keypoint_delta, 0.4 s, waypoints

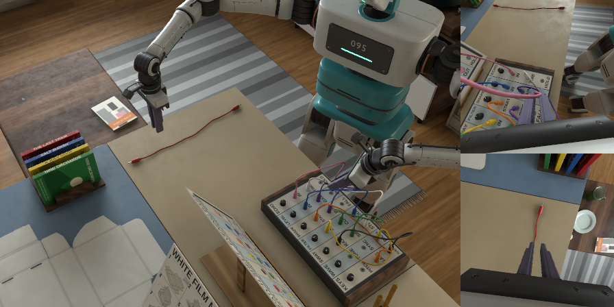R -242 1216 1209, 2 100 0, -59 1 81, 17. L 317 1224 968, -42 86 28, 56 0 83, 11. Base. Camera 1325, 0 75 67, 100 0 0

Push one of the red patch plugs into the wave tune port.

R497550501497500500497499500 L500500500494500491506500509 B500500500
